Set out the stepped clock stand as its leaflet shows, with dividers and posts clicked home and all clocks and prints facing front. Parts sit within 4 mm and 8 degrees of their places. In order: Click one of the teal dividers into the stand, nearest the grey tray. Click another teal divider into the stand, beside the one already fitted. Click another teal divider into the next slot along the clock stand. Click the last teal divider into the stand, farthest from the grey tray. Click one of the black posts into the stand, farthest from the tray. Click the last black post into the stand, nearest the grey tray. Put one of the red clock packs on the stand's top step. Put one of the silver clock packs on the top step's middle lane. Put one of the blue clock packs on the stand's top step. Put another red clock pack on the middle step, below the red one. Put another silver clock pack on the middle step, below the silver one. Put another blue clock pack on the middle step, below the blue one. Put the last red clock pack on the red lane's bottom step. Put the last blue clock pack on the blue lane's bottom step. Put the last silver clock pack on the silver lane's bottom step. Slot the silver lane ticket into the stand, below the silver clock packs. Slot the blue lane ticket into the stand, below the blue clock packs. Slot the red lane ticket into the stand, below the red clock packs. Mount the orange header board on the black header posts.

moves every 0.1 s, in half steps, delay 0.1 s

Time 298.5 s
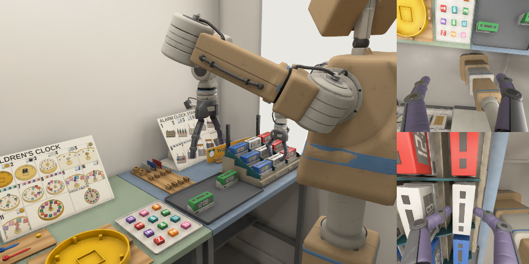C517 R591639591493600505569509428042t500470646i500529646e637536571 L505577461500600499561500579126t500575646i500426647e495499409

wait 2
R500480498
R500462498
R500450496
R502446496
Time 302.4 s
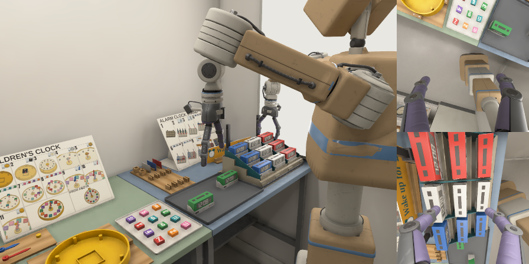C517 R575612605494600503568506427088t500447646i500552647e626526601 L509577446500600500533500594126t500575646i500426647e518499393

B509469579
B509467581
B509467581
B509466584
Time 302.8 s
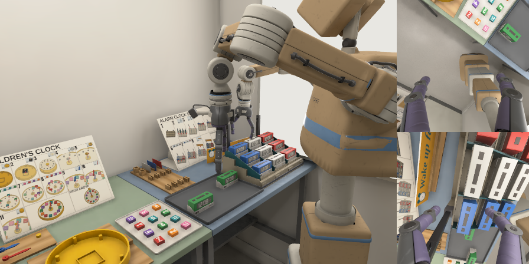C517 R541612606494600501583506445088t500447646i500552647e591526615 L515577437500600500510500600126t500575646i500426647e537499387

B509467582
B509466585
B509467583
B509468581
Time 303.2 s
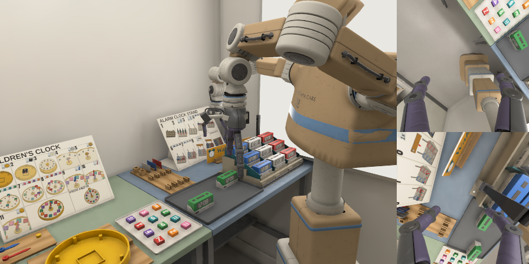C517 R507612599494600500594506467088t500447646i500552647e553526620 L524577429500600500485500599126t500575646i500426647e557499386

B509469578
B508471573
B507471571
B506474563
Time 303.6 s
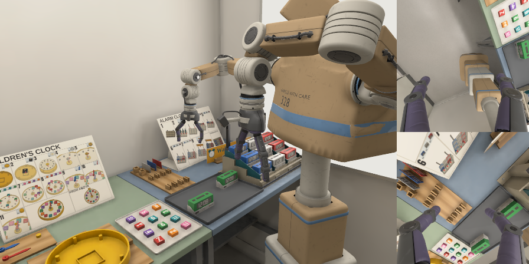C517 R480612587494600498599506488088t500447646i500552647e526526618 L532577423500600500465500593126t500575646i500426647e571499388

B506476560
B506479554
B505480548
B504483540
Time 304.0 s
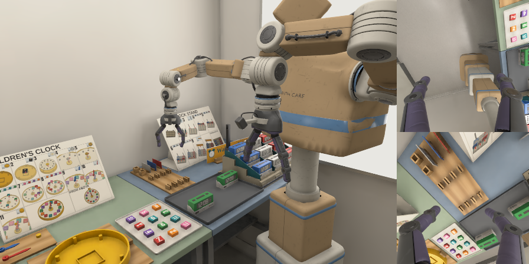C517 R458612571494600497600506508088t500447646i500552647e494526609 L541577421500600500447500585126t500575646i500426647e588499394

B503487534
B502489527
B502492518
B501496510
